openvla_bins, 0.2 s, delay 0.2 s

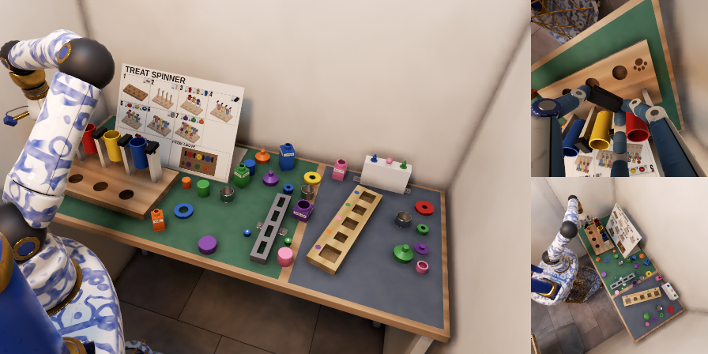R -569 -106 1097, 5 71 71, -27 -67 69, 32, tips 0 -53 148, 8 6 147, -8 6 147. Base. Camera 838, 5 -75 -66

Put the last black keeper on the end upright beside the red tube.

125 100 152 127 169 154 31 128 128 128 128 128 128 128 128 128 128 128 128
